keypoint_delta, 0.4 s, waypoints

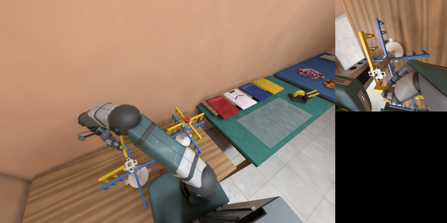R -239 572 254, 89 4 -46, -3 100 3, 3, tips 16 34 124, 16 58 126, 6 45 62. Base. Head -20 48. Camera 881, 0 74 68, 100 0 0

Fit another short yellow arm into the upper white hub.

R499513501499505500499496500t501509498i502491497m500500501 B500500500 E501500
